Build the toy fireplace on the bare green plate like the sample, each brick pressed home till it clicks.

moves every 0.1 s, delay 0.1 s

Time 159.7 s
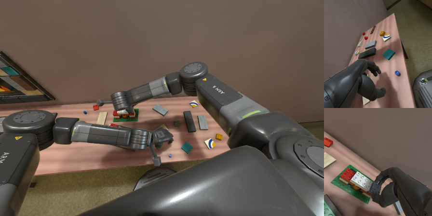C555 R451645349501600498494502600026t515526624i524567625m507567625r490542556l478542551e528572330 L501655299500600500416500446043t515482625i524424625m507424626r490460566l478461560e407579283 E480554

R500504499
R501504499
R501507499
R501510500
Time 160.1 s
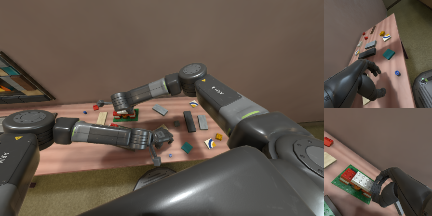C555 R451646349501600498494502600026t515525624i524567625m506566625r490543556l478542551e527573330 L501655299500600500416500446043t515482625i524424625m507424626r490460566l478461560e407579283 E480554

R501511499
R501509499
hold
hold
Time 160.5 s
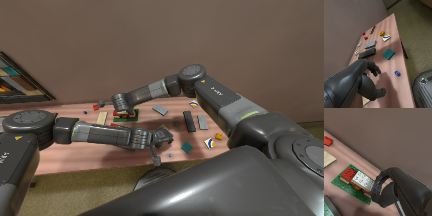C555 R450648350501600499494501600026t515525624i524566624m506566625r490543556l478542551e527574330 L501655299500600500416500446043t515482625i524424625m507424626r490460566l478461560e407579283 E480554

R501507499
hold
R501506499t501516496i499493499m500493498
R501502499t500506499i500498500m500498500
R501498499t500499500i500501500m500501500
R501498499t500499500m500501500
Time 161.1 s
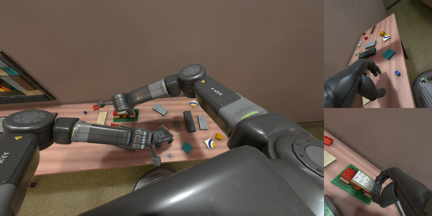C555 R451648349501600498494502600028t515524624i524567625m506567625r490543556l478542551e527574329 L501655299500600500416500446043t515482625i524424625m507424626r490460566l478461560e407579283 E480554

R501497499t500499500i500502500m500502500
R501489498t500498500i500502500m500502500
R500479499t500495500i500506500m500506500r500499501l500499501
R500475500t500492500i500510500m500510500r500500503
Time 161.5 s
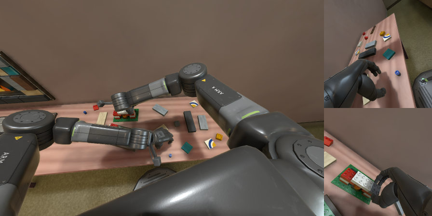C555 R451645349501600498494502600033t515522624i524570625m506569625r490543556l478542551e527573329 L501655299500600500416500446043t515482625i524424625m507424626r490460566l478461560e407579282 E480554

R501477499500500501500r500498506l501498505
R501485499r500499503l501499503
Rr500497504l501499505
Rr500498504l500499504
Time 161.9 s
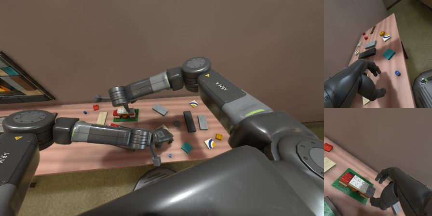C555 R451638349500600498494502600049t515515624i524579625m506579625r490541561l478540555e529568331 L501655299500600500416500446043t515482625i524424625m507424626r490460566l478461560e407579283 E480554

Rl500499504
Rr500501502l500500501
Rt500497500i499504501m500496498
Rt500489501i497513502m499479488r500501501
Rt500480500i495518501m499468469
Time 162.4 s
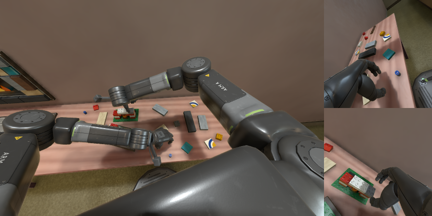C555 R451638349500600498494502600050t515514624i524580625m506578625r490540565l478539559e529568331 L501655299500600500416500446043t515482625i524424625m507424626r490460566l478461560e407579283 E480554

Rt500479499i494520498m500473461l501500501
Rt500485498i494513497m501487468
Rm501499483
Rm500499492
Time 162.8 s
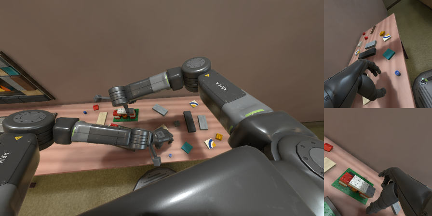C555 R451638349500600498494502600068t515490624i517604625m506544583r490540566l479539559e529568331 L501655299500600500416500446043t515482625i524424625m507424626r490460566l478461560e407579283 E480554

Rm500500496
Rt500502501i500497501
R503499498t500508501i500492501m500500499
R509500497501499500500t500512501i500489501
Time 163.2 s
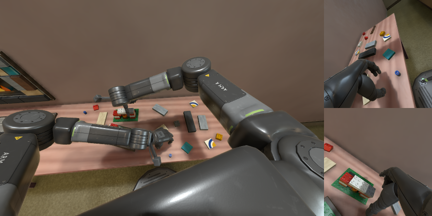C555 R451638349500600498494502600071t515488623i515605624m506544575r490541566l479539559e529568331 L501655299500600500416500446043t515482625i524424625m507424626r490460566l478461560e407579283 E480554

R522502494501498500500t500513501i500488499
R535503490500498500500i500487490
R547504488500497500500i500486483
R554506487500497501500t500501497i501490485e552501504
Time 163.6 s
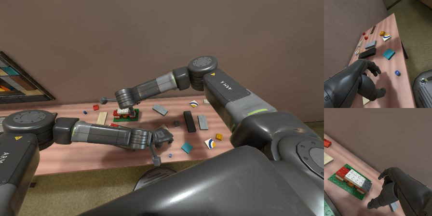C555 R459639347500600499492501600046t515504626i515587622m506544575r490541566l479539559e537568333 L501655299500600500416500446043t515482625i524424625m507424626r490460566l478461560e407579283 E480554

R555507487500498501500t500505493i500497493e555504500
R556507487499498501500t500510485i500498498e555502496
R556506489499498501500t500510484
R555507490500498501500t500507493i500498499
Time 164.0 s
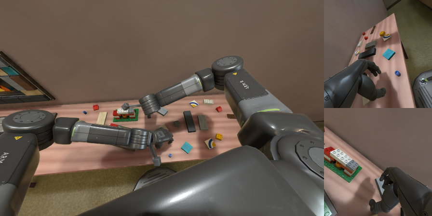C555 R482642342498600499488501599035t516511618i516577608m506544575r490541566l479539559e559568333 L501655299500600500416500446043t515482625i524424625m507424626r490460566l478461560e406579283 E480554

R555507491500499501500t500502504i501494499m500500498r500500499l500500499
R556507492500499502500t500501497i500500501m500500499r500499500l500500501
R556506493t500501498i500498500r500500499l500499500 L501499502500501500500
R553506494499500502500t500506496i501495499m500500497r500500497l500500498 L503499504
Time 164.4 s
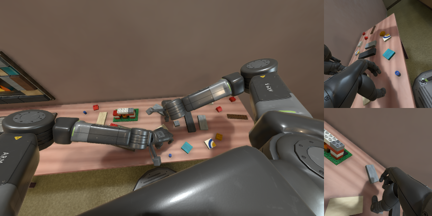C555 R505645339496600499486501599026t516517612i517573607m506544573r490540566l479539559e583567326 L501655299500600500416500446043t515482625i524424625m507424626r490460566l478461560e406579283 E480554

R537504496t500500498i500502500m500500501r500500501l501500500 L503499505500501499500
R519502497500500501500l500500501 L503500505500502499500
R510500499r500500502 L502499506
R509500499 L502499506501501500500
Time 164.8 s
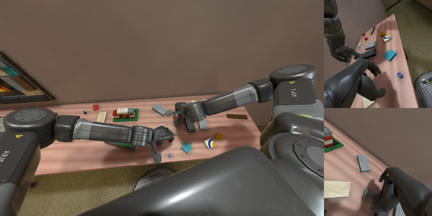C555 R521647337493600498486501599025t516519607i517574607m506544574r490540566l479539559e599565316 L502655302501600500414500448043t515482625i524424625m507424626r490460566l478461560e407577284 E480554

R510501499500500500500 L503499506501502500500
R510501498e513503488 L504499505
R511500499500500501500e516509482 L503499506500502499500
R509500498e518516478 L503500505
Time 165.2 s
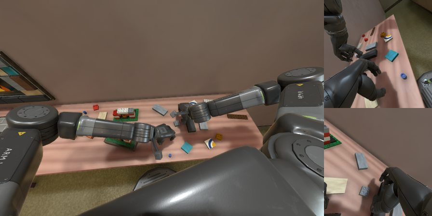C555 R526648337493600498486501599027t516518607i516576608m506544574r490540566l478539560e604565312 L504655304501600501413501450043t515482625i524424625m507424626r490460566l478461560e410576286 E480554

R509501498500500501500e518521474 L503500505501501500500
R512501498e518522470 L504499506501502500500
R516501499500501500500e518518468 L505499509501503499500e511490508
R518501500e517512469 L507499513501503499500e513490509
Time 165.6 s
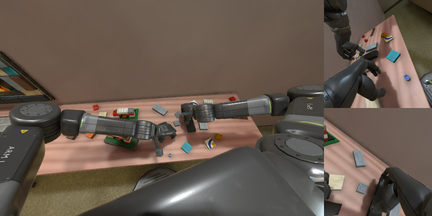C555 R530648337492600498486501599027t516518607i516576608m506544574r490540566l478539560e611573302 L505655307501600501412502452043t515482625i524424625m507424626r490460566l478461560e412574287 E480554

R519501500500501501500e515505473 L508499514500504499500e513493507
R519501500e514499477 L508499515500504500500e512498505
R518501499e512495481 L508499515501504500500e512499505
R518501499501501501500e511493483 L508499515501504499500e512498504
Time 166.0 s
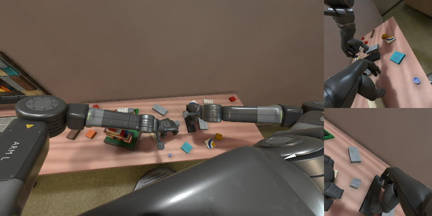C555 R538649337491600497487501599027t516518607i516576608m506544574r490540566l478539560e618576291 L508656313502600501410502457043t515482625i524424625m507424626r490460566l478461560e417571290 E480554

R520502500e511490483 L509500516501504499500e514498505
R522502500500501501500e510487484 L510499518501504499500e517497506
R523503500e510486485 L511499519502505499500e518499505
R524503500500501501500e509486486 L511499520502505499500e517503503
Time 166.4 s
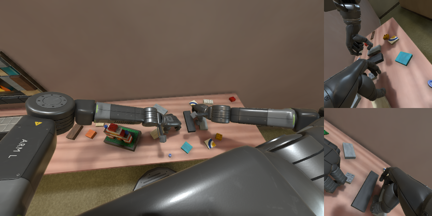C555 R547650337490599498488501599027t516518607i516576608m506544574r490540566l478539560e622572284 L513656321503600502407504463043t515482625i524424625m507424626r490460566l478461560e423570292 E480554

R524503500e508486486 L511500519501505499500e514510501
R524502501500501501500e507486488 L509500516501504499500e512514499
R523502501e506488488 L507499514501503499500e509516497
R523502501500501500500e506495483 L507499513501503499500e510517497
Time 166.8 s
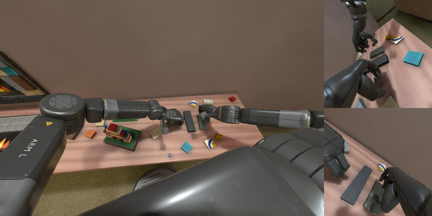C555 R557652337488599498489501599027t516518607i516576608m506544574r490540566l478539560e625566278 L517656329504600504405505469043t515482625i524424625m507424626r490460566l478461560e428573293 E480554

R524503501500502500500e506504476 L507500513501504499500e510517496
R535504503500503500500e506511465 L506500511e510515496
R547505505501503500500e505512459 L504499507501502500500e508512497
R555506506501503499500e503510463 L502499503
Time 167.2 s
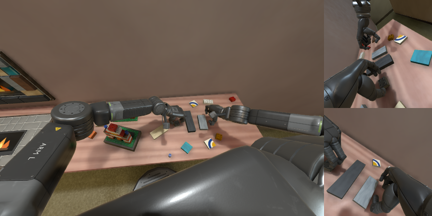C555 R569654338488599498491501600027t516518607i516576608m506544574r490540566l478539560e628567268 L521656334506600504404507474043t515482625i524424625m507424626r490460566l478461560e432580291 E480554

R556506507501504498500e501508472
R554505509500504497500e500506481 L499499500
R554506510500505496500e499507487
R554506511500505495500e498510491
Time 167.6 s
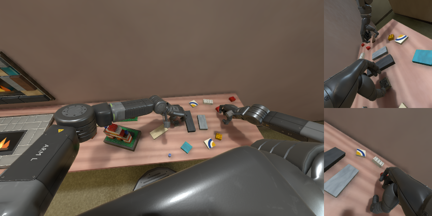C555 R592656342489599499496500600027t516518607i516576608m506544574r490540566l478539560e628570256 L521656335505600505403507475043t515482625i524424625m507424626r490460566l478461560e432582291 E480554

R554506512500505495500e498509498
R548505511500505495500
R542505511500505495500
R528503507500503496500
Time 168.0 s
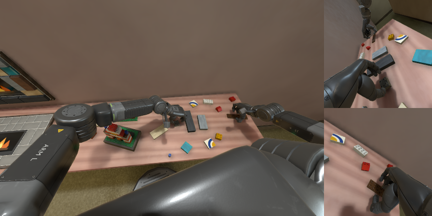C555 R615659347495600500504500600027t516518607i516576608m506544574r490540566l478539560e628573255 L521656335506600505403507475043t515482625i524424625m507424626r490460566l478461560e432582291 E480554

R514500504
R504499501500501498500
R501499500
hold
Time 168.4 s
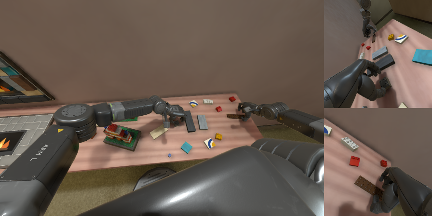C555 R624660349499600500507500600027t516518607i516576608m506544574r490540566l478539560e628571258 L521656335506600505403507475043t515482625i524424625m507424626r490460566l478461560e432582291 E480554

hold
R499499500
hold
hold
hold
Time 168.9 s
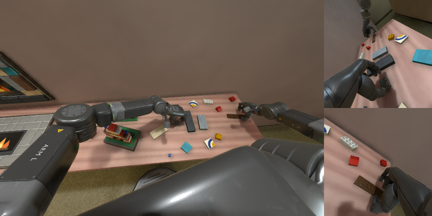C555 R624661349500600500508500600027t516518607i516576608m506544574r490540566l478539560e628572258 L521656335506600505403507475043t515482625i524424625m507424626r490460566l478461560e432582291 E480554

R498498500 L499499500
R497498500 L498499500
L498499500
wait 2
R498502500 L499502500498500502500
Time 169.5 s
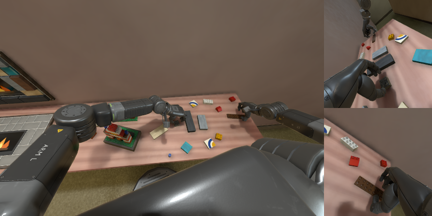C555 R623660349500600500507500600027t516518607i516576608m506544574r490540566l478539560e628572258 L521656335506600505403507475043t515482625i524424625m507424626r490460566l478461560e432582291 E480554

R498506499501500500500 L499505500497499504500e511506499
R498510500 L500509500497499504500e512510497
R499514499 L499512500498499503500t500496500i500503500m500503500e511512496
R499513500 L499511500t500494500i500505500m500506500e509512496
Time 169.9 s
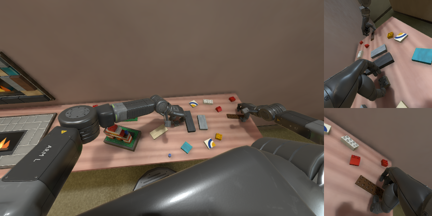C555 R623663349500600500508500600027t516518607i516576608m506544574r490540566l478539560e627573259 L520658335501600501404502474043t515482625i524424625m507424626r490460566l478461560e435584290 E480554

R499510499t500503500i500497500 L499509500i500505500m500506500e506511496
R498505499t501509500i501492500 L499505499t500495500i500505500m500506500e505510497
R499503499t501508500i500496500 L499503499t500495500i500505500m500506500e504507497
Rt500503499i500498499m500500499r500500499l501500499 Lt500495500i500505500m500506500e503504498
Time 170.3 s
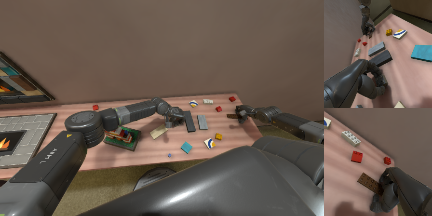C555 R623668349500600500507500600022t516521607i517572608m506544574r490540566l478539560e626576260 L520662335500600501404500473031t515477625i524430625m507431626r490460566l478461560e436589288 E480554

Rt500496499i500498500m501500500r500501500l501500500 Lt500496499i499502500m500503499
Rt501500500i500495500r500501500 Lt500487496i499505498m499505497r500500498l501499498
Rt501502500r500500501 Lt501479494i499508498m499509496r500500497
Ri500496500m499500500 Lt502477493i499510497m499510496r500500497l501500497
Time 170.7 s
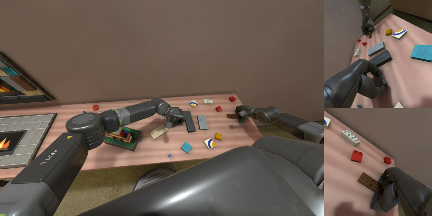C555 R623669349500600501508499600018t517523606i517568608m507544574r490541566l479539559e626576261 L520663336500600501404500473028t515475625i524432626m507433626r490460566l479461559e437590288 E480554

R498498499i500498499 Lm500511496r500500497l501500498
R498496499t500503499i501496499m500500498r500500498l500500498 Li498511497r500500497l500500498
R499494499t500505498i501495498m500500497r500500497 Lr500500497l500500498
R499492500t500505498i501494498m500500497r500500497l500500498 Lr500500497l500500498
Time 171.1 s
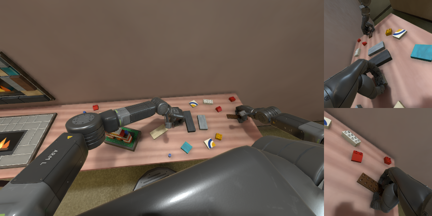C555 R623668349500600501507500600016t517525607i517567608m506544574r490540566l479539559e626576260 L520663336500600501404500473026t515474624i524433625m507433625r490460562l479460556e437590288 E480554

R499490500t500506498i501493497m500500497r500500497l500500498
R498490500i501492497m500500497r500500497l500501498 Lr500499497l500499498
R498491500t500507497m500500497l500501498
R499493499t500508497i501491497m500500497r500501498l500501498
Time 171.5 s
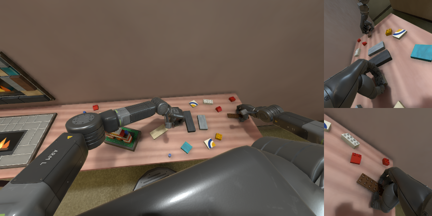C555 R623665349500600501507499600015t518525607i517567608m506544569r490540562l479539556e627574259 L520663336500600501404500473026t515474624i523433625m507433625r490460559l479460553e437590288 E480554

Lr500499499l500499498
Rt500509496i502490495m500501498r500501498l500501498
Rt500510496i502489495m500501498r500501498l500501498
Rm500501498r500501497l500501498 Lr499499499
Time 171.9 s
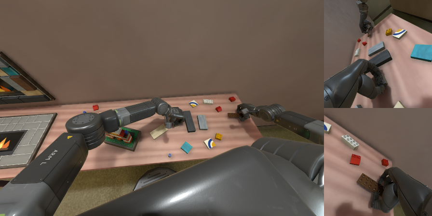C555 R623664349500600501507500600015t518525607i517567609m506544566r490541560l478541554e627573259 L520663336500600501404500473026t515474624i523433625m507433625r490459557l478459551e437590288 E480554

Rm500500498l500501498
R499498500m500500498 L499498500
Rt500509496i502490495r499501499 L497489500e497499501
L494479500499498500500e490498500
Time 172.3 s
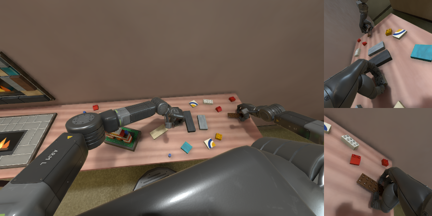C555 R623664349500600501507499600016t517525607i517567608m506545564r490542557l478542551e627573259 L520663336500600501404500473026t515474624i523433625m507433625r490458556l478459551e437590288 E480554

L485474501499494500500e481499498
L476472503500491500500e473496497
L465474504500487500500
L458477505500484500500
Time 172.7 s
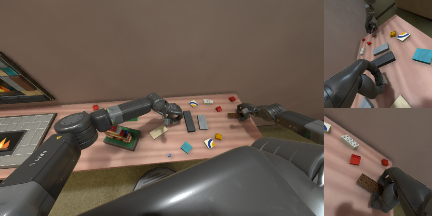C555 R623663349500600500507500600016t518525607i518567608m506545563r490543557l478542551e627573259 L515653336500600500406500466026t515474624i523433625m507433625r490458556l478459551e428588287 E480554

L454481505500482500500
L453482506500481500500
L454484506500482500500
L454485506500482500500
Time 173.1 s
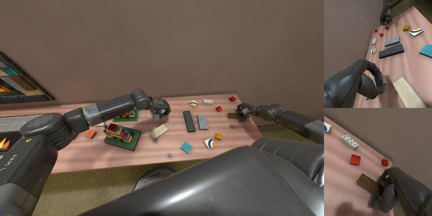C555 R623663349500600501507499600016t518525607i518567608m506545563r490543557l478542551e628573259 L497644338500600501418500443026t515474624i523433625m507433625r490458556l478459551e411584283 E480554

L453487505499482500500
L454488505499482500500e474492486
L454489505500482500500e475492485
L453490506500482500500e477494484
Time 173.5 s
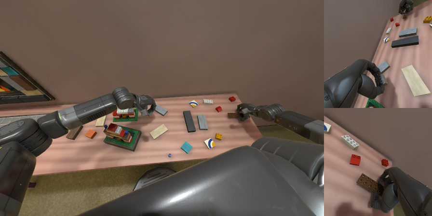C555 R623663349500600501507499600016t518525607i518567608m506545563r490543557l478542551e628573259 L477639341500600500435500424026t515474624i523433625m507433625r490458556l478459551e398582276 E480554

L454492505500482500500e480496484
L454494505500482501500
L454495506500482501500
L454497506500481500500
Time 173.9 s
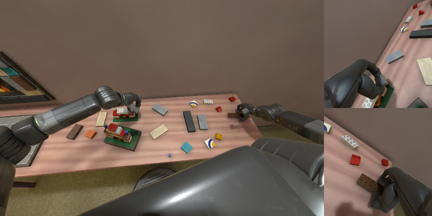C555 R624663349500600501507499600016t518525607i518567608m506545563r490543557l478542551e628573259 L458636343500600501458500409026t515474624i523433625m507433625r490458556l478459551e388580269 E480554

L453500506500481500500
L454502505500482500500
L455506505500483500500e490499488
L461510504500485500500
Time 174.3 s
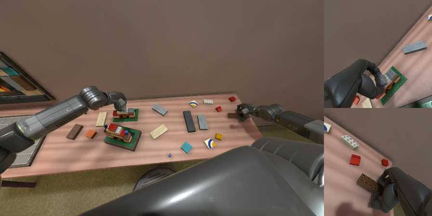C555 R624663349500600501507499600016t518525607i518567608m506545563r490543557l478542551e628573259 L439635346500600500484500401026t515474624i523433625m507433625r490458556l478459551e382580262 E480554

L471513503500489501500
L481515502500493501500
L491515501500496500500
L497513500
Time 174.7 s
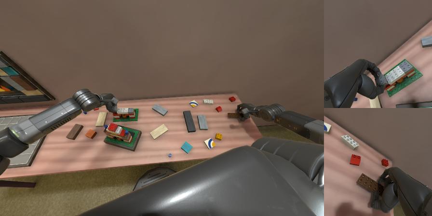C555 R624663349500600501507499600016t518525607i518567608m506545563r490543557l478542551e628573259 L426641348499600500501500400026t515474624i523433625m507433625r490458556l478459551e381581259 E480554

L499507500
L499502500
hold
hold
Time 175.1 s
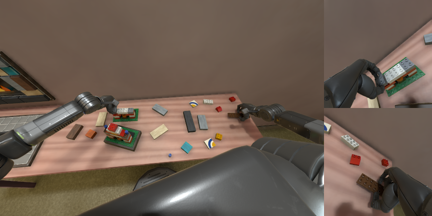C555 R624663349500600501507499600016t518525607i518567608m506545563r490543557l478542551e628573259 L425644348500600500503500400026t515474624i523433625m507433625r490458556l478459551e381583259 E480554

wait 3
L501501500
L502503500
L501504500
L500504500
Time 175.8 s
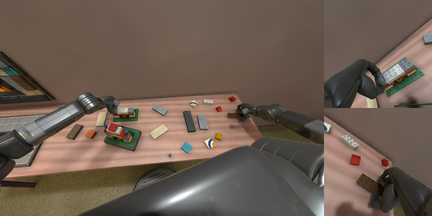C555 R624663349500600501507499600016t518525607i518567608m506545563r490543557l478542551e628573259 L426645348499600500503500400026t515474624i523433625m507433625r490458556l478459551e382584259 E480554

Lt501479494i500510497m499511496r500499499
L499502499
hold
hold
